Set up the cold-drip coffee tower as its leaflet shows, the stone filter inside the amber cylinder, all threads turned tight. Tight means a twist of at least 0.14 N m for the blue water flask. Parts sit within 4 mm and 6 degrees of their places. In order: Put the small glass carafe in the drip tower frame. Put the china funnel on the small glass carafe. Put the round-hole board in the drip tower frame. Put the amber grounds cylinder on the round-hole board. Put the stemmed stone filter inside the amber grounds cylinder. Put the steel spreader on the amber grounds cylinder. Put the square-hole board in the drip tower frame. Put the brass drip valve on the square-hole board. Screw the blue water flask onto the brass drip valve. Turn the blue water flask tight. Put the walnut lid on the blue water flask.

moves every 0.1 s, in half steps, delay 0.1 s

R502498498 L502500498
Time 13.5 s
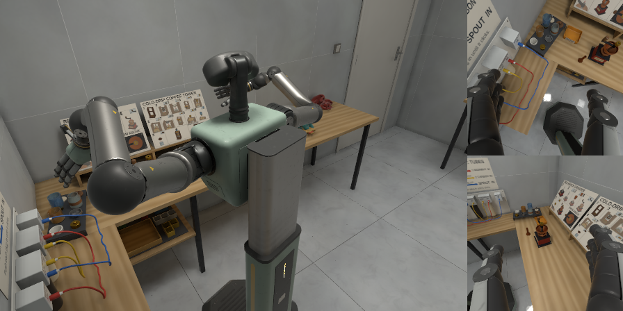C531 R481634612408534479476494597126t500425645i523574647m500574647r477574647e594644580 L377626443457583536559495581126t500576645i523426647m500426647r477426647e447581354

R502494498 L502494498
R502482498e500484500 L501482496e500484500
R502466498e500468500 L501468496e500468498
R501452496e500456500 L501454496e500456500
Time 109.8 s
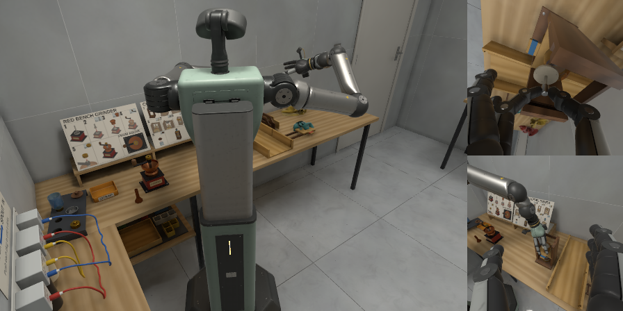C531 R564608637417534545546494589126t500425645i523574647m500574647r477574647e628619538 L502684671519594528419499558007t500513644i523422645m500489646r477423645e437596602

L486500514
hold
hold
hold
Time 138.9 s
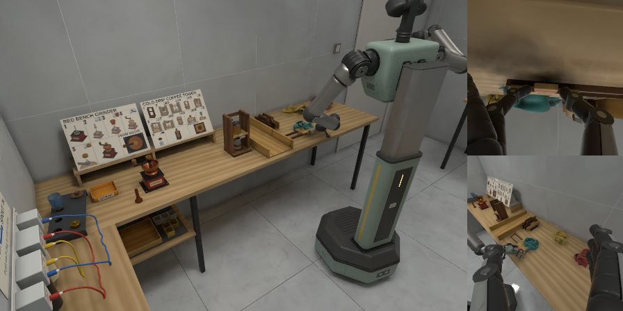C531 R747608761408534521521494598126t500425645i523574647m500574647r477574647e835618682 L635743723459568561417500444040t500530645i523397629m500472647r477398629e608668630

Lt500492498i500501501m500512496r500501501
Lt500482494i500504503m500528488r500504503
Lt500472487i500507506m500542477r500507506
Lt500471487i500506505m500541477
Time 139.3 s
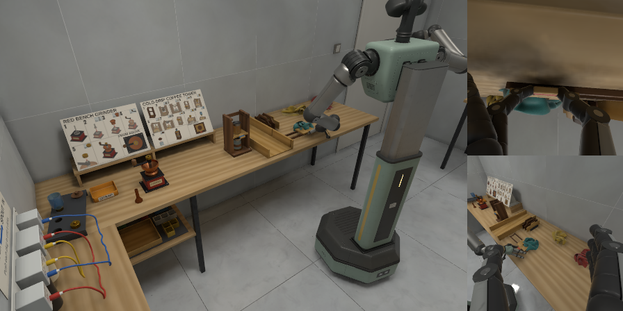C531 R747608761408534521521494598126t500425645i523574647m500574647r477574647e835618682 L636743723459568561417501444031t500526645i523399630m500477646r477399631e608668630

Lt500470487i500506505m500542477r500506505
Li500506505r500507505
L499496496i500507505r500506504
L506484487r500504503
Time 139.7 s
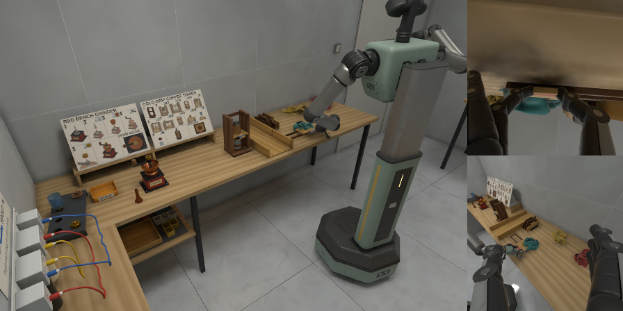C531 R747608761408534521521494598126t500425645i523574647m500574647r477574647e835618682 L636743723460568561417501444029t500525644i523406636m500478646r477406637e608668630

L515470474r500505503
L525468459i500503502
L525472446r500502501e495490523
L504470435500500502500r500503501
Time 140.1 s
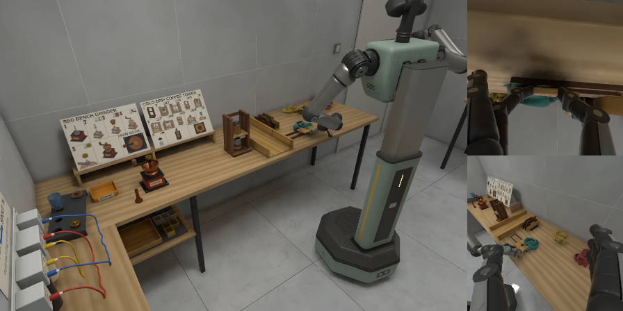C531 R747608761408534521521494598126t500425645i523574647m500574647r477574647e835618682 L639739718460568561417501444029t500525644i523411640m500478646r477413641e606667631

L469468429
L434466426502500502500r500504502
L408464425r500505503e427462437
L400458428502498502500e429462402
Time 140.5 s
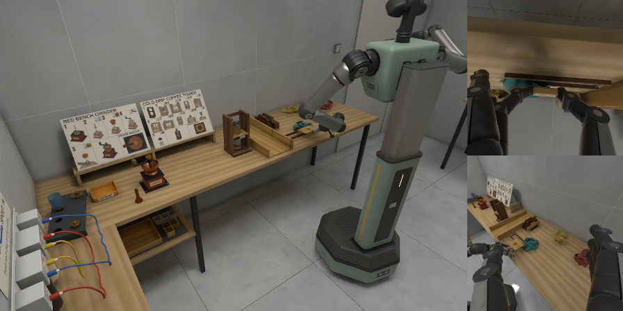C531 R747608761408534521521494598126t500425645i523574647m500574647r477574647e835618682 L634732704460568562417501445029t500525644i523413641m500478646r477416642e598662629

L404452428504498501500e440462379
L412442425504500503500e449454371
L422432425504500503500e452438389
L430422424504500503500e453422401
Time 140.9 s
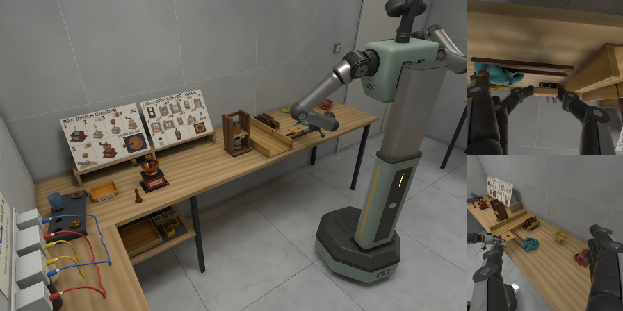C531 R747608761408534521521494598126t500425645i523574647m500574647r477574647e835618682 L613721688459566563417501444029t500525644i523413641m500478646r477420645e583652605

L436418425504500503500e453410419
L438418427
L436416425504500503500
L432424424
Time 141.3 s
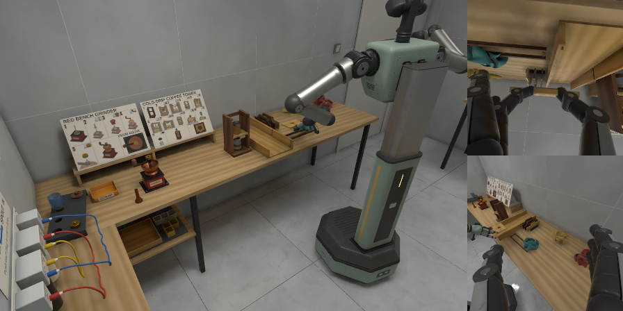C531 R747608761408534521521494598126t500425645i523574647m500574647r477574647e835618682 L599703672458564564417500445029t500525644i523413641m500478646r477420645e572631587

L422430423504498503500
L410442427
L404456430502500502500
L394470431502500504500
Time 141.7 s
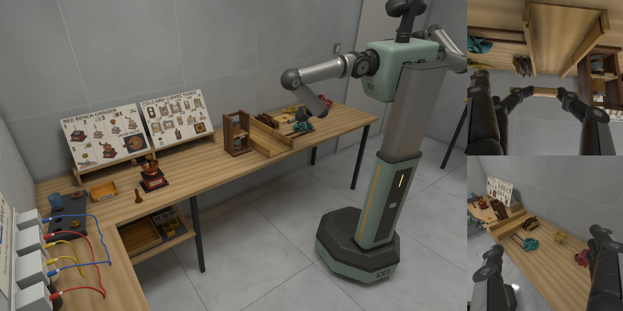C531 R747608761408534521521494598126t500425645i523574647m500574647r477574647e835618682 L582688657457562566417500445029t500524644i523413641m500478646r477420645e565596579

L391482437
L384492440502500502500
L384502446502500502500
L380506445502500502500
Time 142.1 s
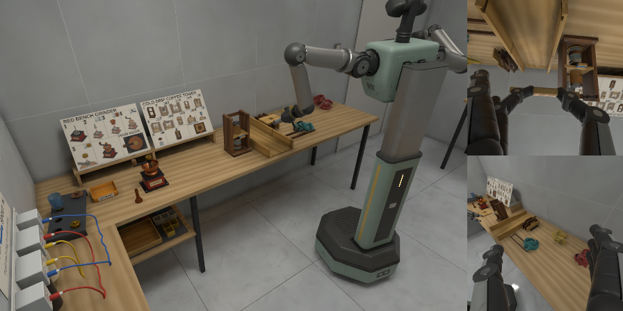C531 R747608761408534521521494598126t500425645i523574647m500574647r477574647e835618682 L559684644456560567416500445029t500524644i523413641m500478646r477420645e568572580

L383508448502500502500
L393506465
L406506488502498502500
L431502509
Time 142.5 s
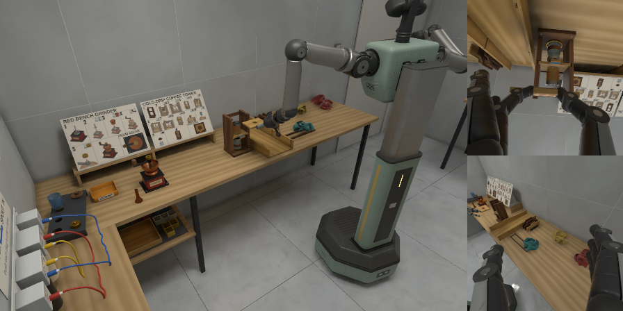C531 R747608761409534521521494598126t500425645i523574647m500574647r477574647e835618682 L534686634457559568416500446029t500524644i523413641m500478646r477420645e569570580

L461498523
L484496518
hold
hold
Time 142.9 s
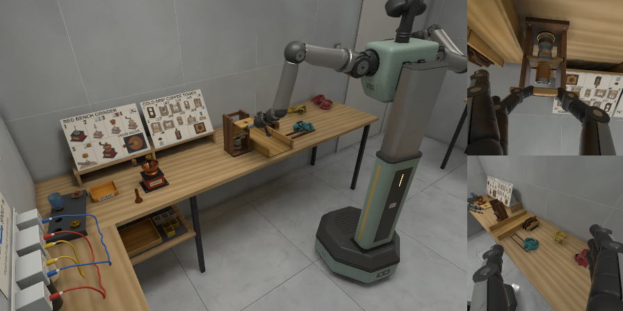C531 R746608761409534521521494598126t500425645i523574647m500574647r477574647e835618682 L523686638456559568416500445029t500524644i523413641m500478646r477420645e568571580

hold
hold
hold
L502500500
L504500499
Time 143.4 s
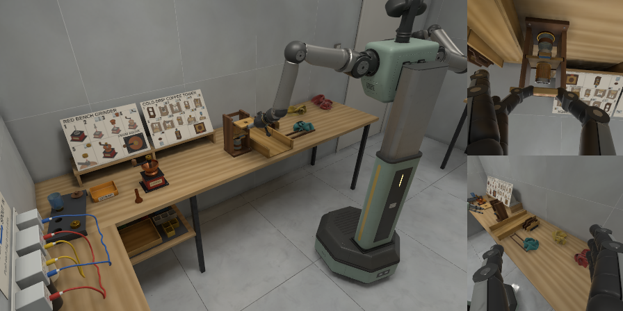C531 R747608761409534521521494598126t500425645i523574647m500574647r477574647e835618682 L523686638456559568416500445029t500524644i523413641m500478646r477420645e568571580

hold
hold
hold
L500498500500502500500
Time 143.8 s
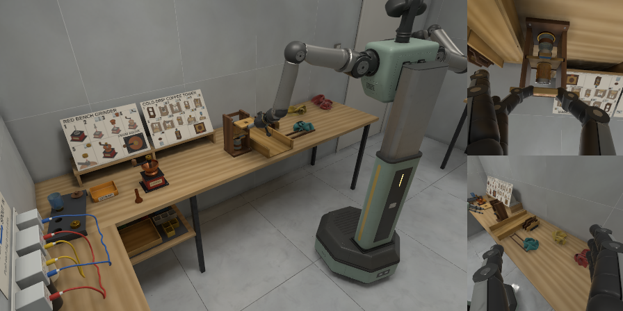C531 R747608761409534521521494598126t500425645i523574647m500574647r477574647e835618682 L523686638456559568416500445029t500524644i523413641m500478646r477420645e568571580

L497498504
L495500507500502500500
L495500509500502498500
L495498509500502498500
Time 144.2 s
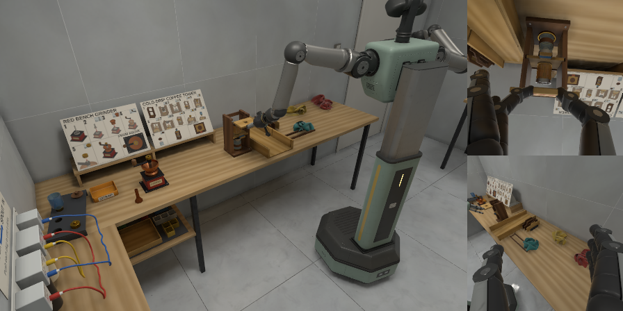C531 R747608761409534521521494598126t500425645i523574647m500574647r477574647e835618682 L522686639457559568416500446029t500524644i523413641m500478646r477420645e568572580

L495498507
L495498507
L495498507
L495498509
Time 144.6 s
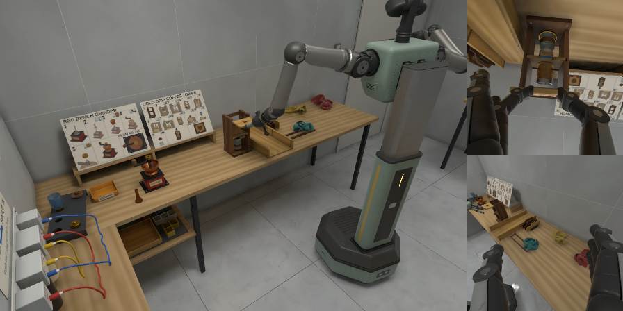C531 R747608761409534521521494598126t500425645i523574647m500574647r477574647e835618682 L521686641458559568415501447029t500524644i523413641m500478646r477420645e568572580

L497498508
L497498506
L495498507
L497498504
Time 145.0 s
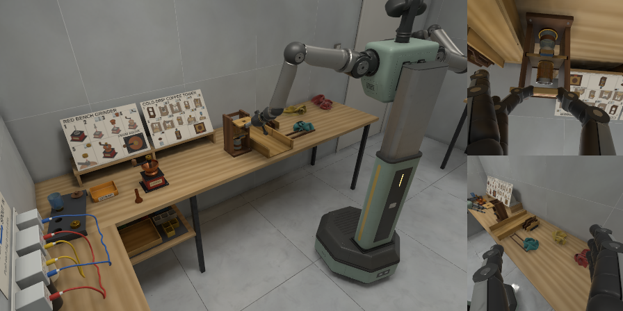C531 R747608761409534521521494598126t500425645i523574647m500574647r477574647e835618682 L520686643458559568415501447029t500524644i523413641m500478646r477420645e568572580

L498498502
hold
hold
hold
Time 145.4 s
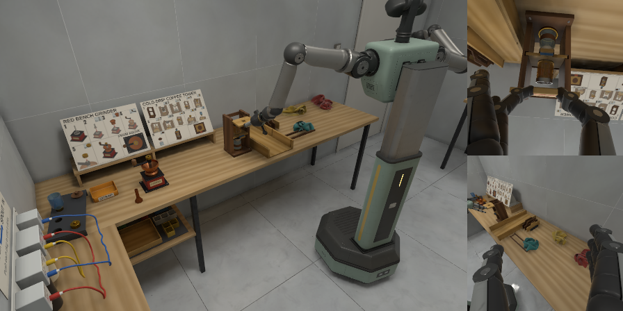C531 R747608761409534521521494598126t500425645i523574647m500574647r477574647e835618682 L519686644458559568415501447029t500524644i523413641m500478646r477420645e568573580

L493498511
L483498526500502500500
L478498535
L475498540
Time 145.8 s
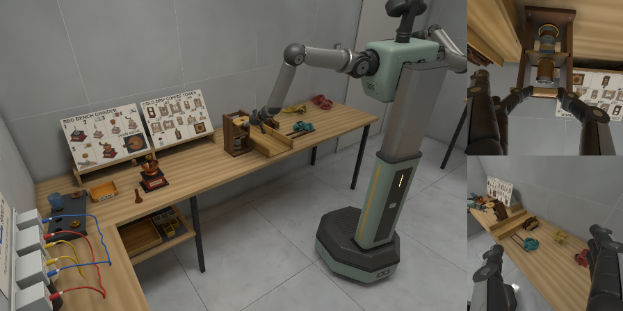C531 R747608761409534521521494598126t500425645i523574647m500574647r477574647e835618682 L517686648458560569415501448029t500524644i523413641m500478646r477420645e568574580

L473498542
L475498540
L478498535
L483498526
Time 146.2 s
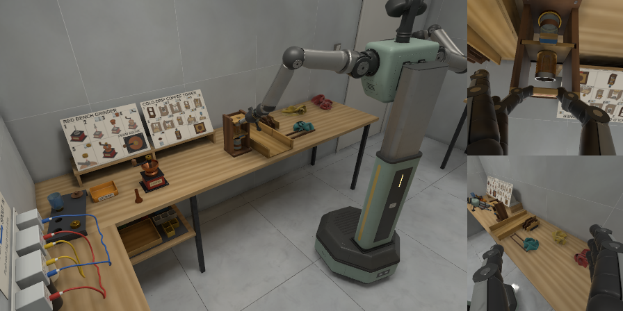C531 R747608761408534521521494598126t500425645i523574647m500574647r477574647e835618682 L511686656458560569415501447029t500524644i523413641m500478646r477420645e567577580

L488500520
L492500513
L497498506
hold
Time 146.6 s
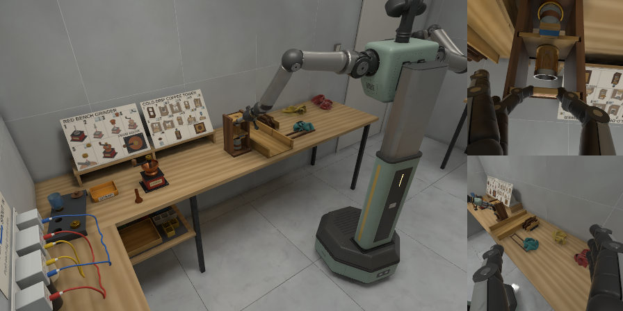C531 R747608761409534521521494598126t500425645i523574647m500574647r477574647e835618682 L508686661458560568415501447029t500524644i523413641m500478646r477420645e566580581

hold
hold
L500502500t500478492m500533485r500499499
Lt500492498m500512497r500499500
Lt500501500m500500501r500500501
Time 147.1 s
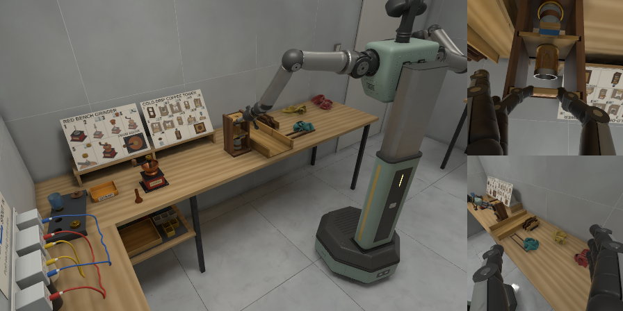C531 R747608761409534521521494598126t500425645i523574647m500574647r477574647e835618682 L508686661458560569415501447029t500525644i523413641m500478646r477420645e566580581

L500504500m500499500r500501500
Lt500501500
Lm500500499r500500499
L502498498t500502500m500498500r500499500
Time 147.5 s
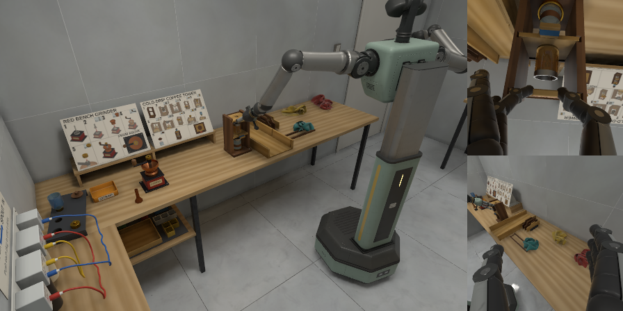C531 R747608761409534521521494598126t500425645i523574647m500574647r477574647e835618682 L508687661458560569415501447034t500527644i523413641m500475646r477422645e566580581

Lt500507500i500495497m500493500r500492496
Lt500508500i500492494m500493500r500486492
Lt500506500i500489492m500495500r500484490
L503498496t500502500i500489492r500486490
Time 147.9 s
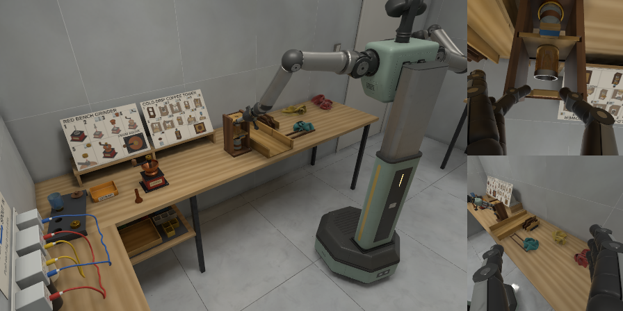C531 R747608761409534521521494598126t500425645i523574647m500574647r477574647e835618682 L508686661458560569415501447045t500532644i523408638m500469646r477411640e566580581

L510498483i500492493r500490492
L520496469r500493494
L527494460i500496496r500496496
L528492454i500496496r500497497
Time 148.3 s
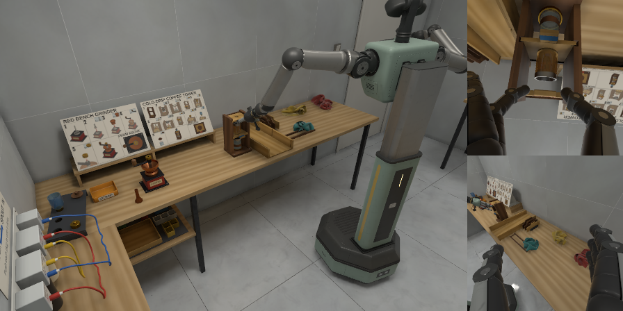C531 R746608761409534521521494598126t500425645i523574647m500574647r477574647e835618682 L511686657458560569415501447047t500533644i523402633m500469646r477399631e566578581

L527486442496496499500i500496496
L523482430489492493500t500501500m500499500r500496496
L500480419474482485500
L476480408463472479500m500498500
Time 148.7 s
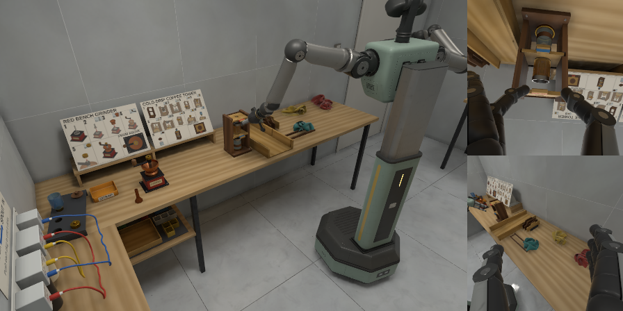C531 R747608761409534521521494598126t500425645i523574647m500574647r477574647e835618682 L516684643458565563417500444048t500534644i523402633m500468646r477400632e569570580

L471476401469466476500
L476474394481464474500i500496496m500499500
L479480398495468476500
L480486410507474479500
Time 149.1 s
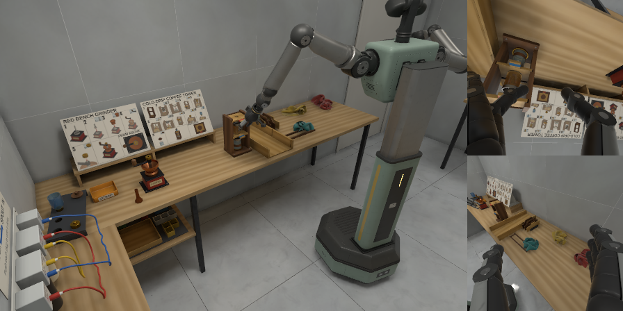C531 R747608761409534521521494598126t500425645i523574647m500574647r477574647e835618682 L510679622458583538434501425049t500534644i523402633m500467646r477400632e574555582

L485494433510482485500
L490498457509488491500i500496496
L497500478505494495500
hold
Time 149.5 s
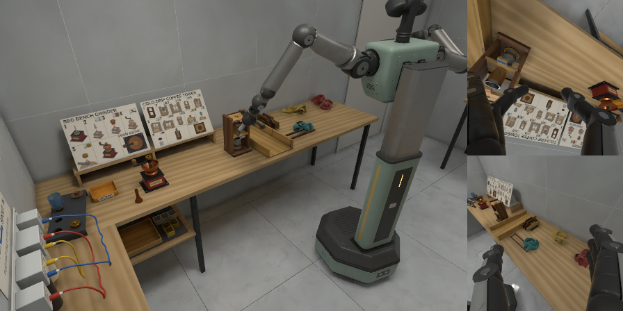C531 R747608761409534521521494598126t500425645i523574647m500574647r477574647e835618682 L507678609462584539445513418050t500534644i523403634m500467646r477400632e576554579

hold
Li500496497
hold
B500503500
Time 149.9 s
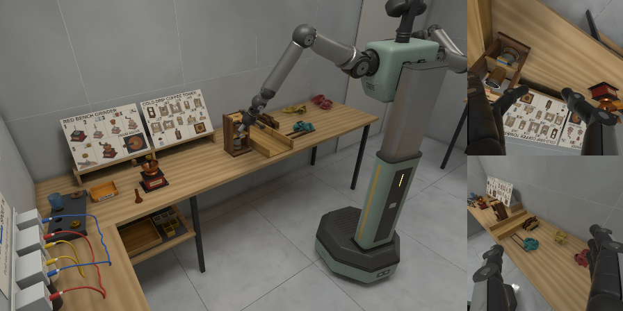C531 R747608761409534521521494598126t500425645i523574647m500574647r477574647e835618682 L507678609463584539445513418050t500534644i523402633m500467646r477400632e576555578

Li500496496 B499507500
B499513500
Li500496497 B498519500
Li500498498 B498525499
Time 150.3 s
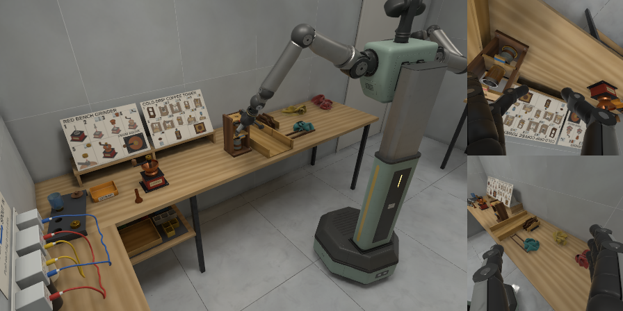C531 R744608760408534521521494598126t500425645i523574647m500574647r477574647e832618681 L504678608462584539445513418050t500534644i523401632m500467646r477400632e573554577

Li500496497 B497530499
B497534500
L498500496i500499499 B496538500
B496543499
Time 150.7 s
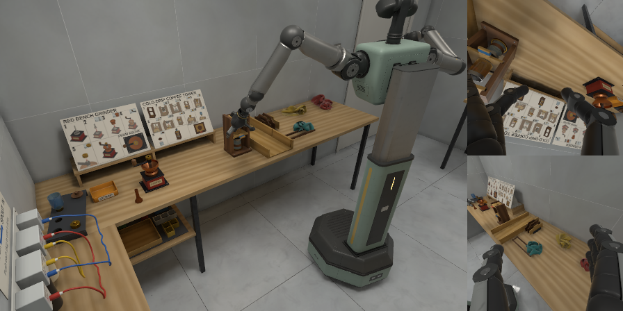C531 R731608754409534521521494598126t500425645i523574647m500574647r477574647e821618676 L491678602463584539444513418050t500534644i523397629m500467646r477400632e562554572

Li500499499 B496548499
B495552499
B494557499
B494559499
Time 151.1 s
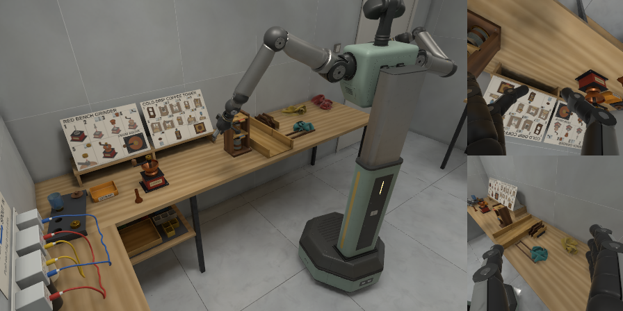C531 R712608745409534522521494598126t500425645i523574647m500574647r477574647e802618667 L472678594463584539444513418050t500534644i523399631m500467646r477400632e543554564

B494562499
B494565499
B494567499
B494568499
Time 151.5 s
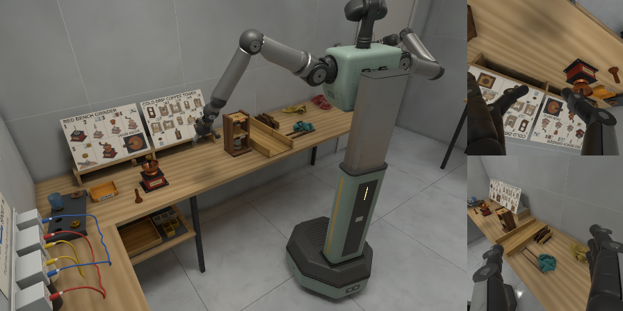C531 R687608733409534522521494598126t500425645i523574647m500574647r477574647e778618655 L446678583463584539444513418050t500534644i523399631m500467646r477400632e518554553

B494569499
B493571499
B493572499
B493571499
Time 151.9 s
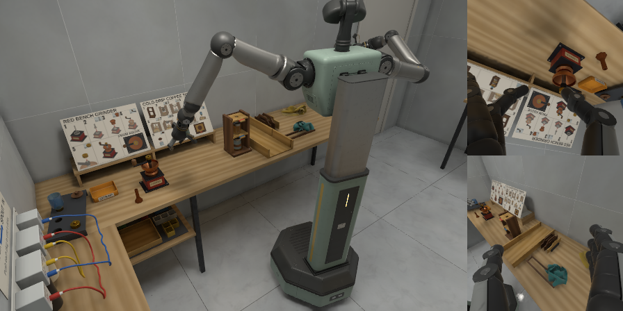C531 R660608721409534522522494597126t500425645i523574647m500574647r477574647e750618643 L418678571463584539444513418050t500534644i523399631m500467646r477400632e490554541

B493571499
B493570499
B494568499
B494568499
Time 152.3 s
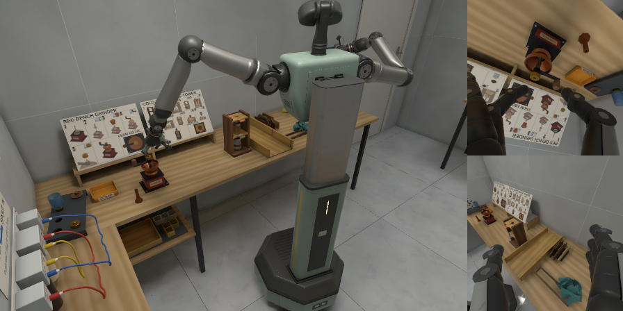C531 R631607708409534523522494597126t500425645i523574647m500574647r477574647e722618630 L390679559463584539443513419050t500534644i523399631m500467646r477400632e462554529

B494566499
B494563500
B494559500
B495556499
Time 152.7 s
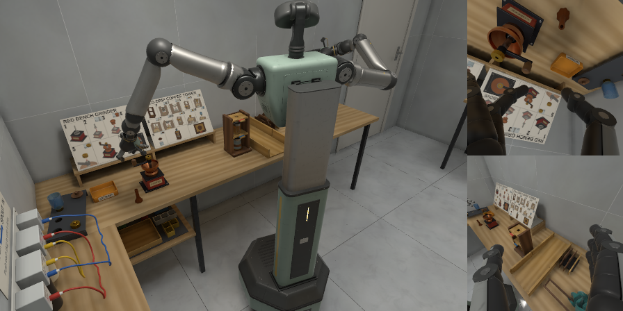C531 R606607696409534523522494597126t500425645i523574647m500574647r477574647e696618618 L363679548463584539443513419050t500534644i523399631m500467646r477400632e435554518

B495553499
B496549499
B496544499
B496540499
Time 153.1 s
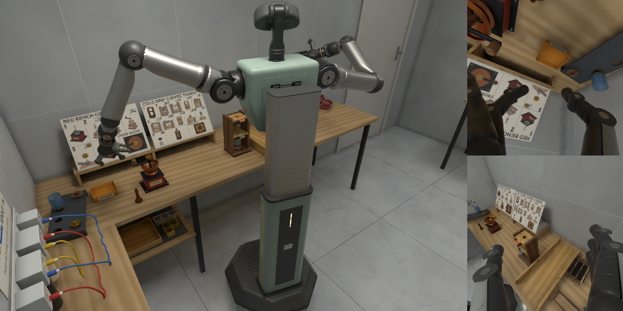C531 R585608687409534523522494597126t500425645i523574647m500574647r477574647e675618608 L343679540463584540443513419050t500534644i523399631m500467646r477400632e414554509

B496536500
B497531500
B498525500
B498520499
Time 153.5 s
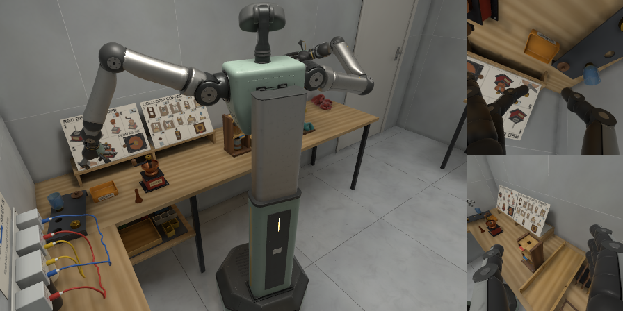C531 R572607681409534523522494597126t500425645i523574647m500574647r477574647e660618602 L329679534463584540443513419050t500534644i523399631m500467646r477400632e399554503

B499514500
B499509500
hold
hold
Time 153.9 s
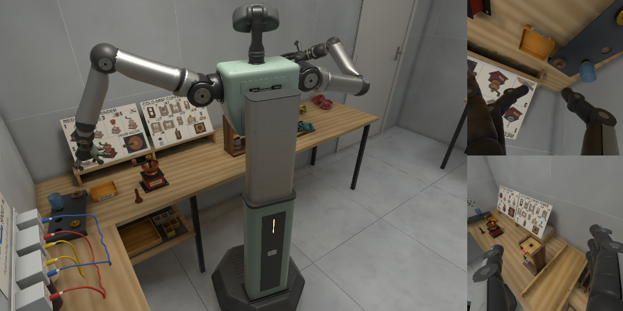C531 R567608679409534523523494597126t500425645i523574647m500574647r477574647e654618599 L324678532463584539443513419050t500534644i523399631m500467646r477400632e393554500

hold
hold
hold
hold
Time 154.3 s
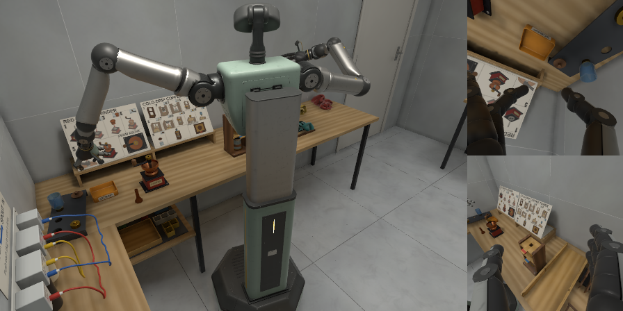C531 R568608679409534523523494597126t500425645i523574647m500574647r477574647e654618599 L325678532463584539443513419050t500534644i523399631m500467646r477400632e393554500

L496516482498494496500
L494536467495490495500
L489556449493484491500
L484572436490478487500
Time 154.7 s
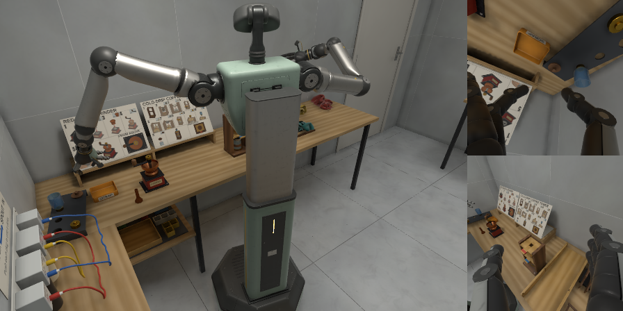C531 R568608679409534523523494597126t500425645i523574647m500574647r477574647e654618599 L323684528464586536448513416050t500534644i523399631m500467646r477400632e392557500

L480584426488474487500
L480586426488472487500
L482588424486472488500
L482586424486472488500
